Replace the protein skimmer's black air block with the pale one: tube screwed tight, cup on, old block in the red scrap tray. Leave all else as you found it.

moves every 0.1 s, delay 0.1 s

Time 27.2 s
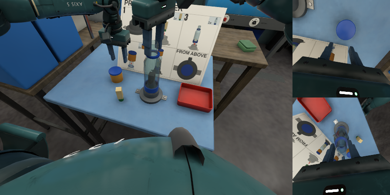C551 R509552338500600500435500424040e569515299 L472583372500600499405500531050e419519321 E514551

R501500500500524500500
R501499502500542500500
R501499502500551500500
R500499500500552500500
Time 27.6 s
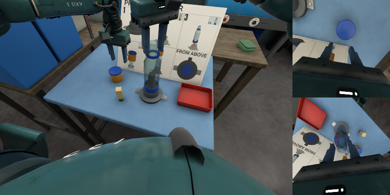C551 R509552339500600500410500457040e569514298 L472583372500600499405500531050e419519321 E514551

R500500499500552500500
R500500500500553500500
R500500500500553500500
R500500500500553500500
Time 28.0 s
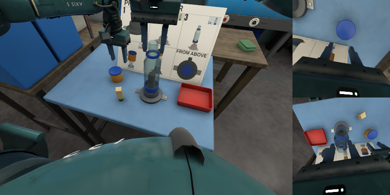C551 R509552339500600500405500531040e569513298 L472583372500600499405500531050e419519321 E514551

R500500500500552500500
R500500500501553500500
R500500500501553500500
R500500499500553500500
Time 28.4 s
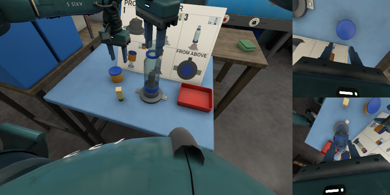C551 R509552338500600500453500588040e570511297 L472583372500600499405500531050e419519321 E514551

R499500500500552500500
R499500500500553500500e499490496
R500500500500553500500
R500499500500553500500
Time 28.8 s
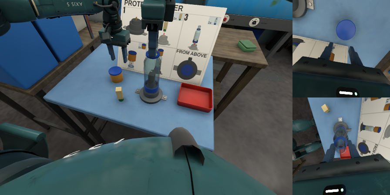C551 R509552338500600500526500596040e569508296 L472583372500600499405500531050e419519321 E514551

R500500500500552500500
R500500500500553500500
R500500499500553500500
R500500499500548500500
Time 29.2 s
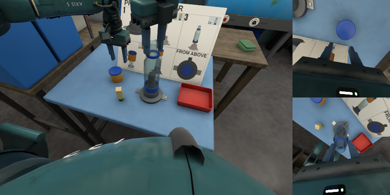C551 R509552338500600500586500552040e569504295 L472583372500600499405500531050e419519321 E514551

R500500500500529500500
hold
hold
R500500500500500500477
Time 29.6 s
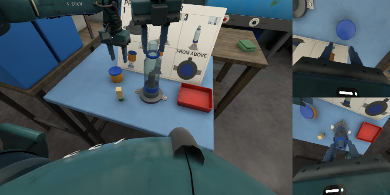C551 R509552338500600500598500519040e569503294 L472583372500600499405500531050e419519321 E514551

hold
hold
R501500500
R501500500500495500500
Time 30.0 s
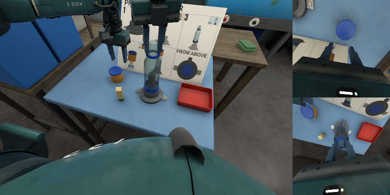C551 R509552338500600500598500519029e569503294 L472583372500600499405500531050e419519321 E514551

R501500500500474500500
R501499500500454500500
R501499500500444500500
R501499500500442500500
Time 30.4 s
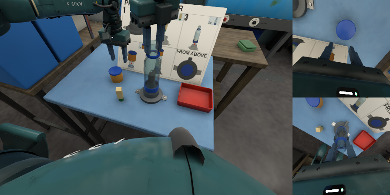C551 R509551338500600500581500558029e569504295 L472583372500600499405500531050e419519321 E514551

R501499500500441500500
R502499501500442500500
R502499501500441500500e502504501
R502499501500441500500
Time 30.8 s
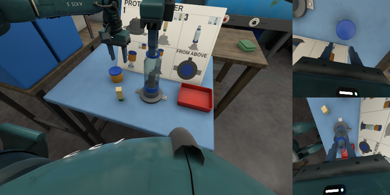C551 R509551338500600500510500599029e569508296 L472583372500600499405500531050e419519321 E514551

R502499501500442500500
R502499501500442500500
R502499501500442500500
R502499501500442500500
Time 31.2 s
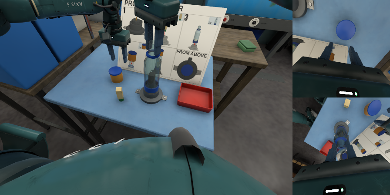C551 R509551338500600500433500574029e570510297 L472583372500600499405500531050e419519321 E514551

R502499501500442500500
R502499501500442500500
R502499501500442500500
R501499501500442500500
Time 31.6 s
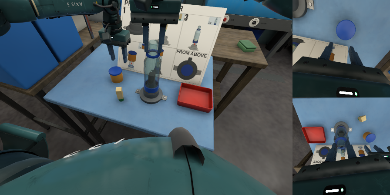C551 R509551338500600500400500500029e570513298 L472583372500600499405500531050e419519321 E514551

R501499501499441500500
R501499501499446500500
R501499501500467500500
R501499501500488500500
